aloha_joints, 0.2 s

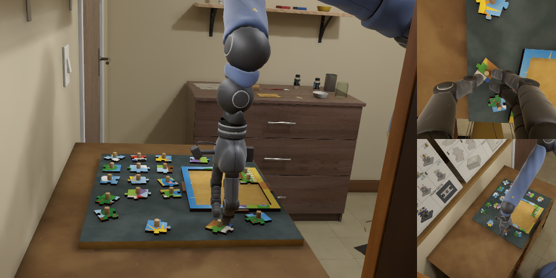R joints 111 5 -123 109 -54 10 -83, 643 102 59, 0 0 -100, 5 -100 0, 13, tips 0 -18 176, 15 19 178, -15 17 178. Torso joints 725. Base. Camera 784 990 510, -10 -95 -30, -99 8 7
[1.942, 0.091, -2.153, 1.897, -0.946, 0.181, -1.440, 0.09, 0.000, -0.018, 0.176, 0.015, 0.019, 0.178, -0.015, 0.017, 0.178, 0.725, 0.000, 0.000, 0.000]

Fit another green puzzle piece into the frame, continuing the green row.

[1.928, 0.086, -2.159, 1.893, -0.942, 0.168, -1.441, 0.04, 0.000, -0.014, 0.176, 0.015, 0.015, 0.178, -0.015, 0.012, 0.178, 0.725, 0.000, 0.000, 0.000]
